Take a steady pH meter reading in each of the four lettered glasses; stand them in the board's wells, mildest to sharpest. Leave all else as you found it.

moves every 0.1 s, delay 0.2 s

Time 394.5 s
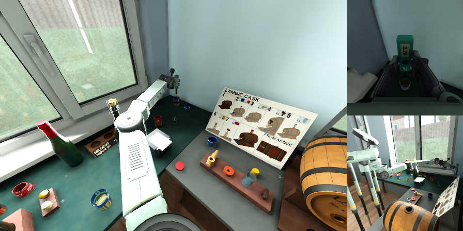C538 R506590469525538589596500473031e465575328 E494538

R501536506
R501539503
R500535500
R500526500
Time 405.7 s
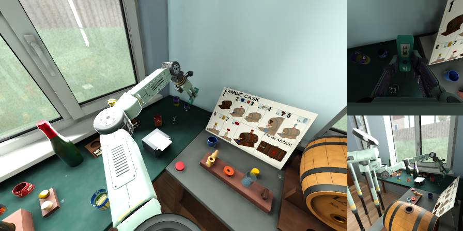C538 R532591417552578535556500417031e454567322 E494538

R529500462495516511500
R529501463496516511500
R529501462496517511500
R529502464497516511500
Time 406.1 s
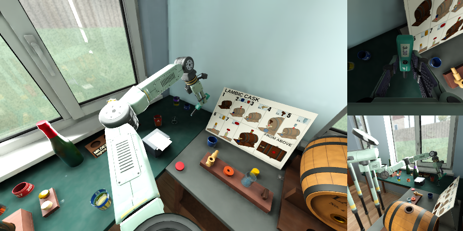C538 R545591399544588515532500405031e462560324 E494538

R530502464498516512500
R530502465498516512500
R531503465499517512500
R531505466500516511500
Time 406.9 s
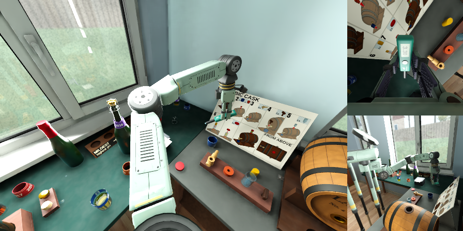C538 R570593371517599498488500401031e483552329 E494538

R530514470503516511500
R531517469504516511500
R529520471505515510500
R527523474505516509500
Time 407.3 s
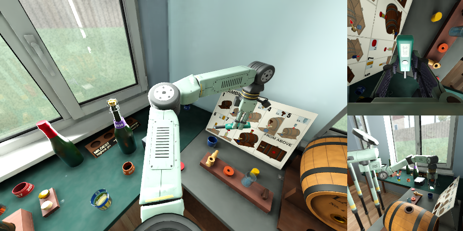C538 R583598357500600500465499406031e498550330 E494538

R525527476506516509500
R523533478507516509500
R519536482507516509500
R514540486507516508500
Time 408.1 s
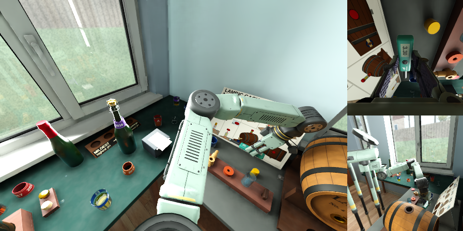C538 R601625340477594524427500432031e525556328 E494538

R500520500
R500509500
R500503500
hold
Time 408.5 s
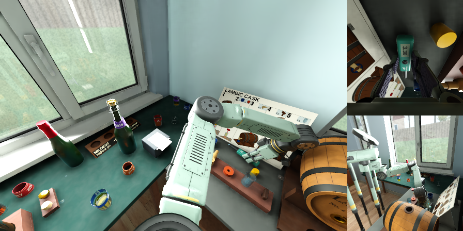C538 R601638340476593529422500437031e528562329 E494538

hold
R500500500500500500513
hold
hold
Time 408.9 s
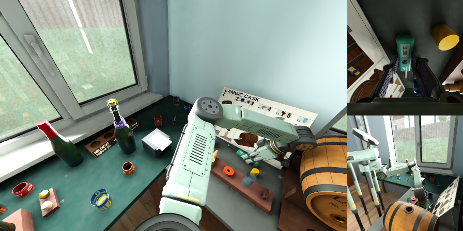C538 R601639340476593529422500437031e528562329 E494538

hold
R500499500
R500493500
R500486500
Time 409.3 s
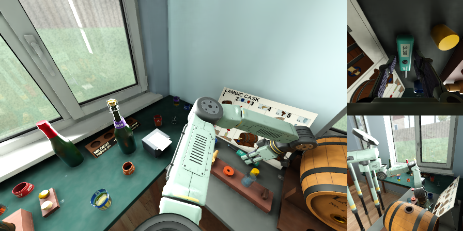C538 R601639340476593529422500437044e528562329 E494538

R499481502
R498481505500500500460
R496488509500500500460
R494496511500500500460
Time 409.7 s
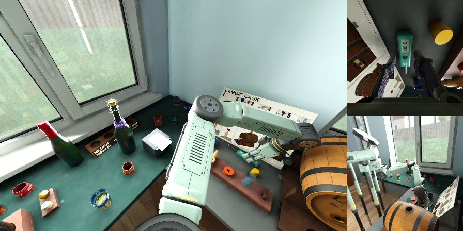C538 R601634340476593529422500437044e527559329 E494538

R495500511500500500463
R497500508
R498500504
hold
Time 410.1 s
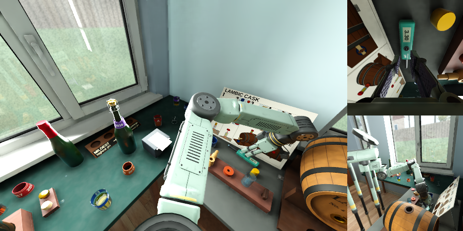C538 R599631344477593529422500437016e525558329 E494538

hold
hold
hold
hold
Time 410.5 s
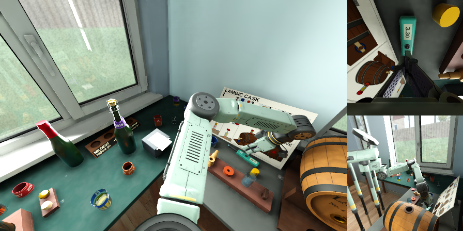C538 R599631345476593529422500437000e524558329 E494538

R501500500
hold
hold
hold
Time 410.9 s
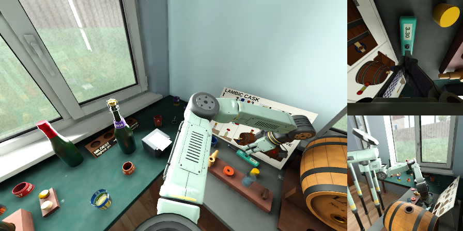C538 R599631345476593529422500437000e524558329 E494538

R500506501
R500511502500501500500
R500512501
R500509500
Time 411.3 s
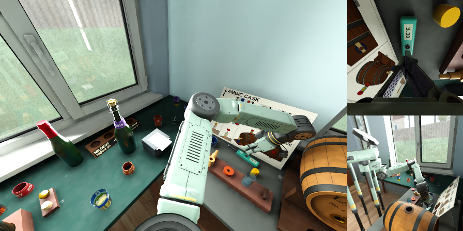C538 R599631345477593530422500437000e525558329 E494538

R500507500
R500505500
R500504500
hold
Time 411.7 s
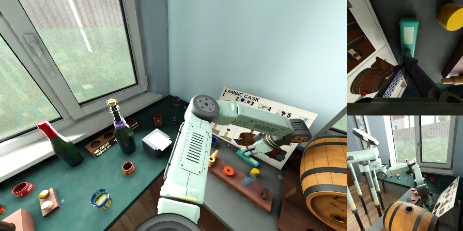C538 R599635345477593530422500438000e525560330 E494538

R500498500
R500492500
R500485500
R500483500
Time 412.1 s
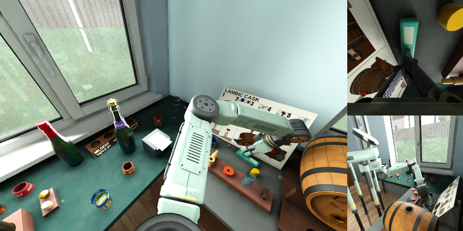C538 R599635345477593530422500438000e525560330 E494538

R500489500
R500496501
hold
hold
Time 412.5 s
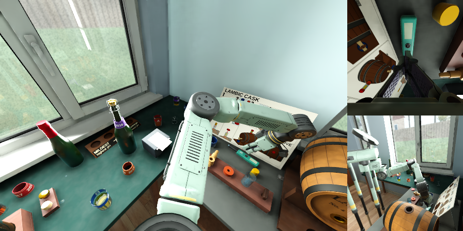C538 R599629345477593530422500438000e524557329 E494538

R500487500499498500540
R501475501499495499540
R501466502498489498540
R500466503498483498540
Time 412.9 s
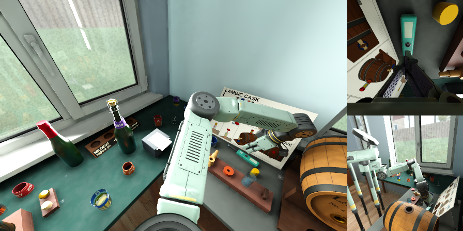C538 R599626345476593528423500436001e524555328 E494538

R499465506497481498540
R497467509497481497540
R494470515498481497540
R490474520498481497536
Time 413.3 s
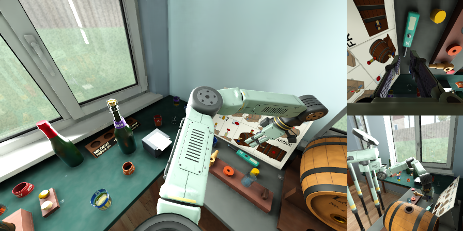C538 R599613347474594521437500422029e525551327 E494538

R485483524498481496500
R480491526499481496500
R477499526499481496500
R476504525499481496500
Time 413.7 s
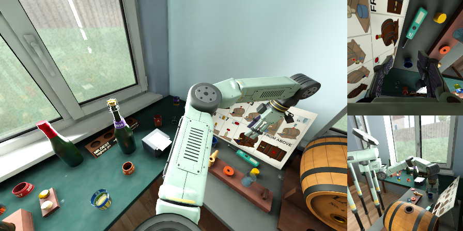C538 R595602355475596510462500408065e523548327 E494538

R475508523500481496500
R473510522500481496500
R473511521500481496500
R472512520500481496500
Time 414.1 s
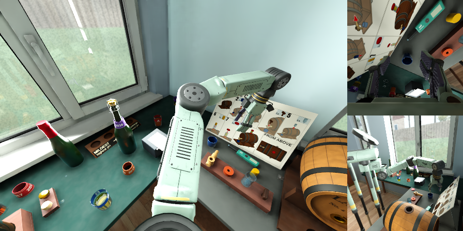C538 R585603365479598502489500401074e514550329 E494538

R472512519501481496500
R472512518501481496500
R471512517501481496500
R471512516501481496500
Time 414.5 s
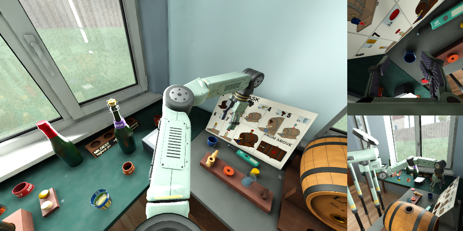C538 R573608374485599498517500401074e504552331 E494538

R471512516502481496500
R470512515502481496500
R469511515502481496500e471500496
R468511515502481496500
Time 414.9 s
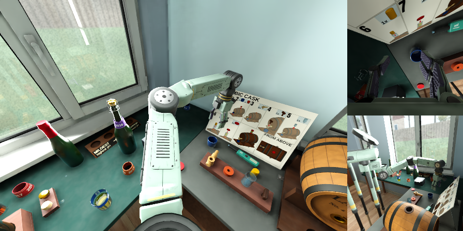C538 R561613381492600496544500410074e492555331 E494538

R468509514503481497500
R467510513503480497500
R469508512503481497500
R467508512503481497500
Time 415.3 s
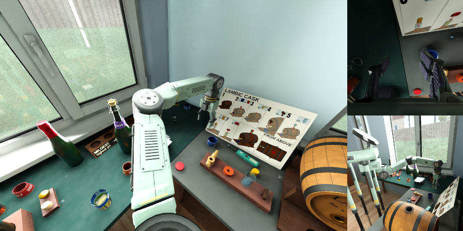C538 R547618387498600498567500426074e480555329 E494538

R467507511504481498500
R466506511504481498500
R466504511504481498500
R466503510504481498500
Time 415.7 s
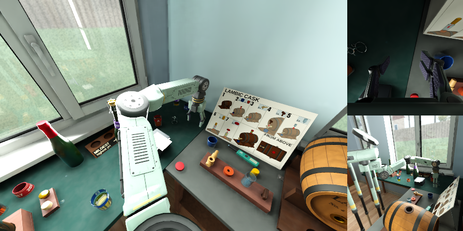C538 R534621392502600503585500448074e469556326 E494538

R465502509504481499500
R465501508504481499500
R464500508504481499500
R464499507504481500500
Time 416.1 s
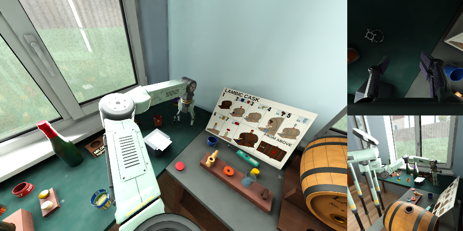C538 R519623396503599510596500474074e459555321 E494538

R465497507504481500500
R465495506504481500500
R465494504504482501500e484500488
R465493504505481501500e484503489
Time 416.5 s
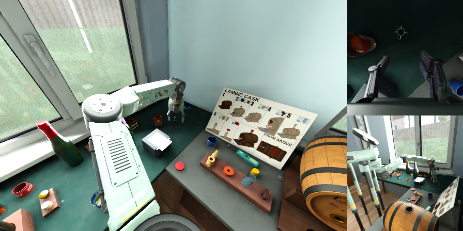C538 R502622399500599517600499505074e450552314 E494538

R465492503504481501500e486499488
R465491502504481502500e488499490
R468490502504482502500e489504493
R472493503503484502500e492503494
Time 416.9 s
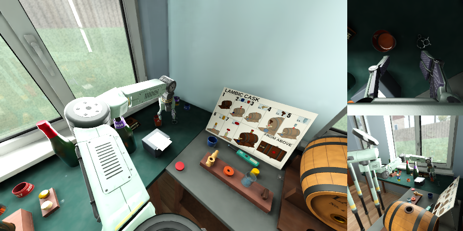C538 R489619401494597522596499529074e445552310 E494538

R482496502502491501500
hold
hold
hold
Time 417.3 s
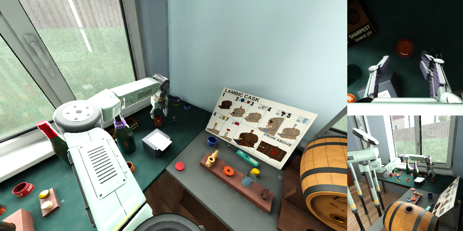C538 R477616401487596524587499549074e442553308 E494538

R498512505
R496523510
R494532513
R494534514
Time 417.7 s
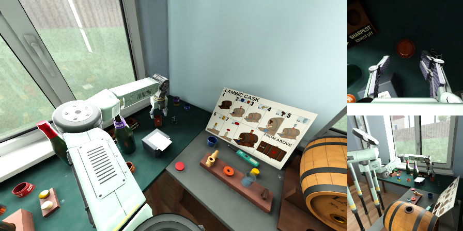C538 R477618402487596524587499549074e442554308 E494538

R494529512
R495521509
R497511505
hold
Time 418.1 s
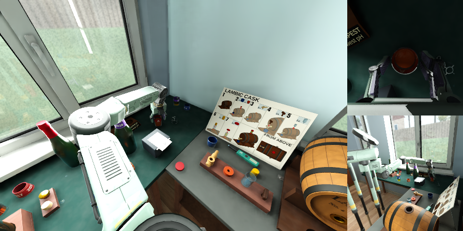C538 R474631407487596524587500549074e443561312 E494538

hold
R500500500500499500475
R500500500
hold
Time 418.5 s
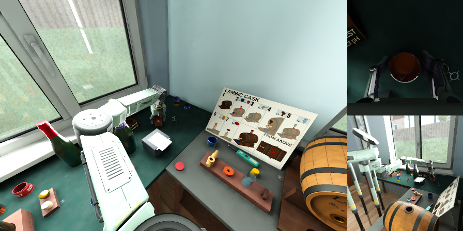C538 R474634409487596524587500549074e443563313 E494538

hold
hold
hold
hold
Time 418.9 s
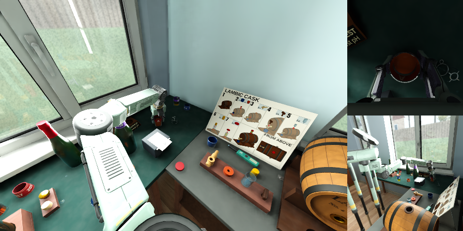C538 R474634409487596524587500550053e444563313 E494538

R500500500500501500494
hold
R500500500500500500500
hold
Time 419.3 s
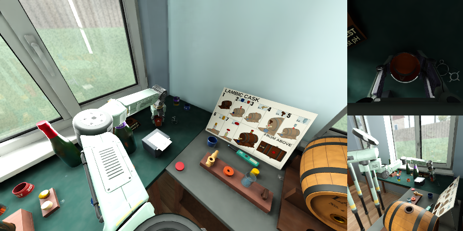C538 R474634409487596524587500549052e443563313 E494538

hold
hold
hold
R500488500
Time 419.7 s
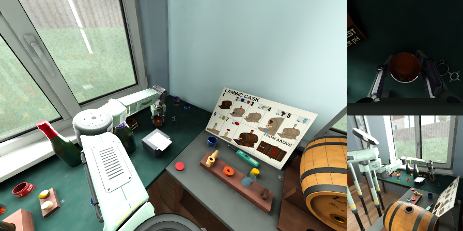C538 R474634409487596524587500549052e444563313 E494538

R500474500
R498459499
R495454496
R487453490
